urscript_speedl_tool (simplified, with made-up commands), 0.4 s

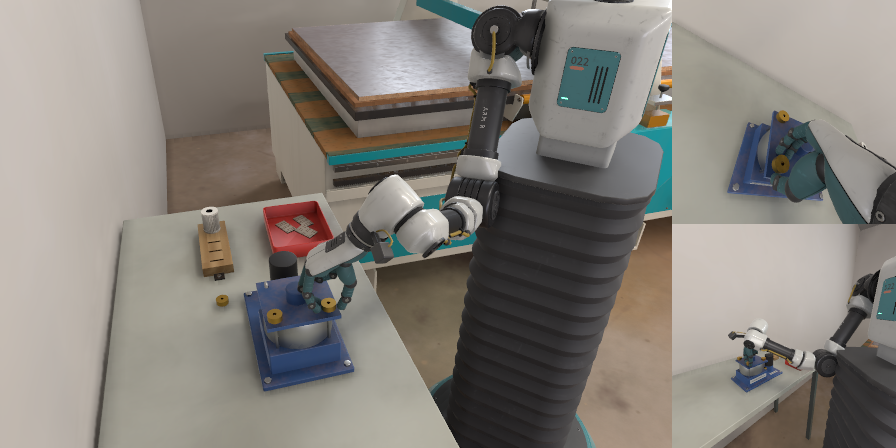R -16 613 717, 1 100 0, -100 1 4, 26, tips 15 26 124, 25 68 125, 7 67 125, -10 41 56, -22 42 51. Base. Camera 754, 0 53 85, 100 1 0

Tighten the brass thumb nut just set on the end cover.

speedl(in_tool([0.000, 0.001, 0.000, -0.01, 0.00, -2.04]), a=5)
rq_move(177)
set_thumb([0.000, -0.003, 0.000])
set_index([-0.002, 0.000, 0.000])
set_middle([-0.001, 0.002, 0.000])
set_ring([0.000, -0.003, 0.019])
set_little([-0.001, -0.004, 0.012])
set_base([0.000, 0.000, 0.000])
